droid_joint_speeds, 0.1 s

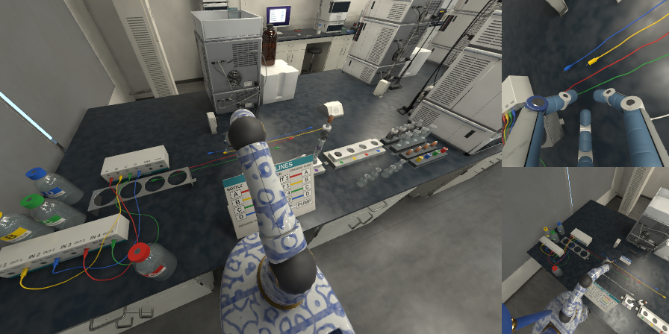R joints -5 49 -20 80 59 36 101, 732 -10 161, 50 24 -83, -72 -43 -55, 29, tips 0 -22 147, 20 11 147, -20 12 146. Torso joints 575. Base. Camera 13 123 797, 62 -23 -75, -35 -94 0

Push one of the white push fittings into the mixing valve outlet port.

[0.66, 0.26, 0.29, -0.36, -0.22, 0.89, -1.09, 0.79, 0.000, 0.000, 0.000, 0.000, 0.000, 0.000, 0.000, 0.000, 0.000, 0.000, 0.000, 0.000, 0.00]
